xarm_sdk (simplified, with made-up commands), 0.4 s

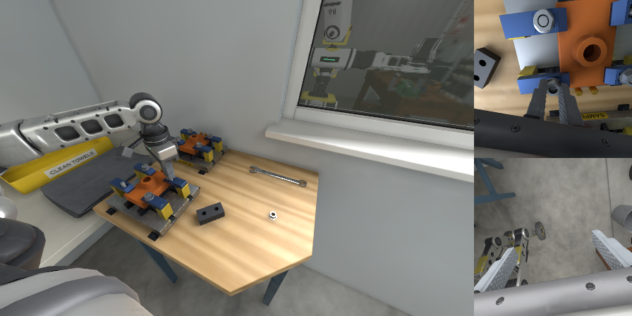R 269 -419 206, 0 0 -100, -7 -100 0, 110. L 354 388 112, 0 0 -100, 33 95 0, 18. Base. Camera 118 37 456, 71 34 -61, 43 -90 0
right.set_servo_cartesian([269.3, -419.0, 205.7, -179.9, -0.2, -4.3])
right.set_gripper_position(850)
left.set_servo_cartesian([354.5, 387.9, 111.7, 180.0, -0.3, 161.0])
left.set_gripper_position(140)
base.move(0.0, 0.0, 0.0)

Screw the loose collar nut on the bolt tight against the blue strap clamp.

right.set_servo_cartesian([269.2, -419.1, 205.6, -179.8, -0.2, -4.3])
left.set_servo_cartesian([354.3, 388.0, 112.9, 180.0, -0.3, 160.7])
left.set_gripper_position(263)
base.move(-0.2, 0.0, 0.0)
